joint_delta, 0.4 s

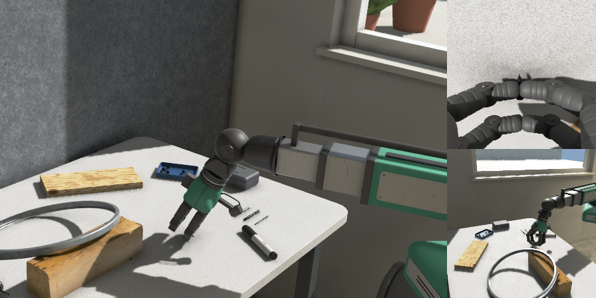R joints -61 72 69 0 -66 -91, 397 630 768, 19 35 -92, -89 47 -1, 0, tips 18 -8 130, 18 6 130, -18 6 130, -18 -6 130. Torso joints 663. Camera -1051 852 1571, 91 -19 -38, -17 -98 8

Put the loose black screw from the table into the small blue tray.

R571494494569615381500t500503499i500496497m500495497r500505497
